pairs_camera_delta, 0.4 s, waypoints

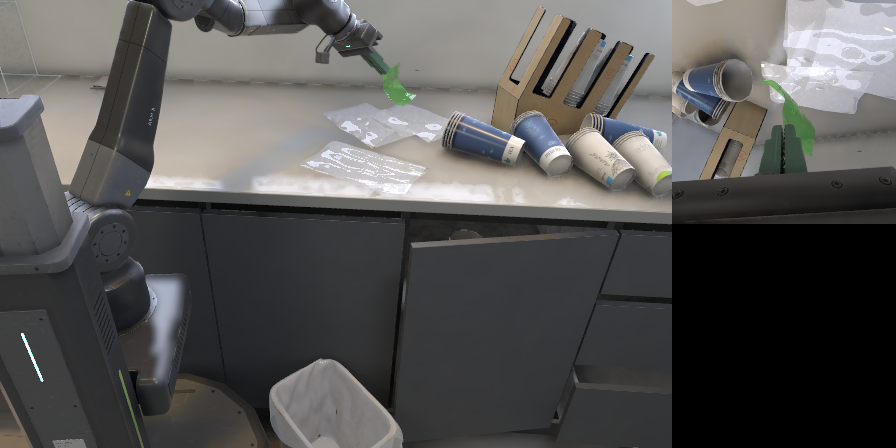R 109 -365 1318, 66 48 58, -59 -14 79, 1. Camera 1422, 1 -82 -57

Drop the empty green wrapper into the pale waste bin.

position x=-40 y=+89 z=-131 rotation rx=+1.1 ry=-5.8 rz=+9.5 grip=-1
